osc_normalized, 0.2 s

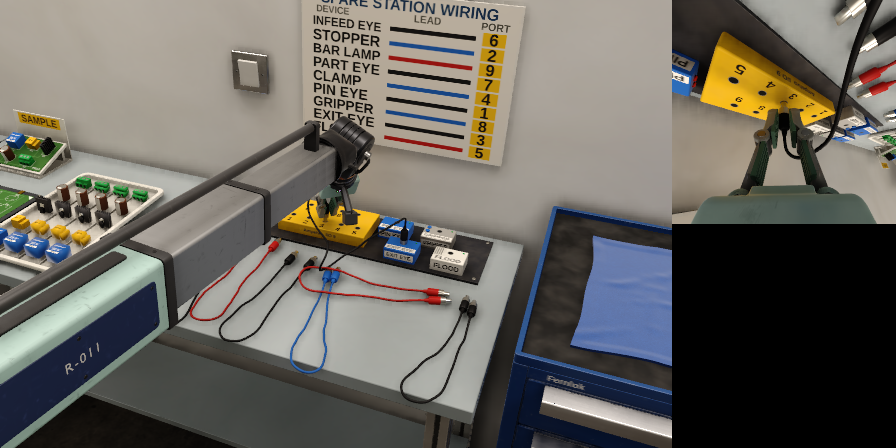R 963 1 70, 38 34 -86, -68 74 -1, 13. Base. Camera -130 -475 753, 79 33 -52, 39 -92 1

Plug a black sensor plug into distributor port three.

[-0.002, -0.002, -0.051, 0.000, 0.000, 0.000, 1.00, 0.000, 0.000, 0.000]
